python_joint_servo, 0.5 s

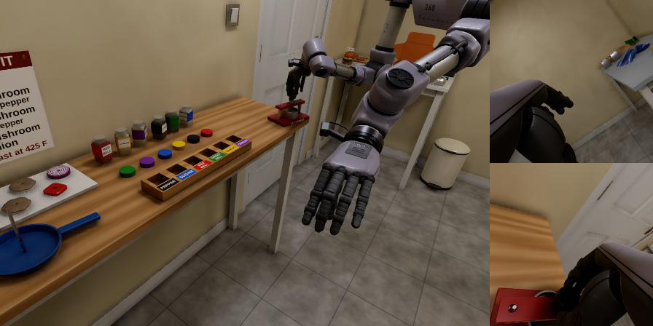R joints -4 1 108 -37 -110 94, 336 -380 979, 1 0 -100, -26 -97 0, 30, tips 14 24 124, 23 70 126, 5 70 125, -12 64 122, -32 65 110. L joints 71 8 2 115 24 -106, 807 376 1061, 40 28 -87, -76 -44 -48, 96, tips 15 12 123, 26 -105 124, 5 -106 125, -16 -106 122, -40 -102 103. Torso joints 695. Base. Camera 1117 652 1383, -42 -75 -51, -89 45 8
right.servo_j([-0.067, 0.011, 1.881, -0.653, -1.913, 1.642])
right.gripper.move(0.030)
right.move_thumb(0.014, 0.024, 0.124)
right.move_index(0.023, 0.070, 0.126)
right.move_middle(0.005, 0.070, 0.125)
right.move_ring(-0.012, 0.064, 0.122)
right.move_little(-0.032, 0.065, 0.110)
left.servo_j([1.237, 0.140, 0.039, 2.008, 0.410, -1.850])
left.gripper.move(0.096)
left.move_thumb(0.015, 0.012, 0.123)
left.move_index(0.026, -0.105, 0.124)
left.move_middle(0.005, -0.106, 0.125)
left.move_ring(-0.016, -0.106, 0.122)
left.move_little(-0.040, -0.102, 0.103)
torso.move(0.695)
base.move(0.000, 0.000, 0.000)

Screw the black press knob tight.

right.servo_j([-0.051, 0.015, 1.868, -0.650, -1.939, 1.648])
right.gripper.move(0.016)
right.move_thumb(0.016, 0.033, 0.122)
right.move_index(0.022, 0.065, 0.125)
right.move_middle(0.005, 0.067, 0.125)
right.move_little(-0.032, 0.064, 0.110)
left.servo_j([1.237, 0.140, 0.039, 2.012, 0.410, -1.853])
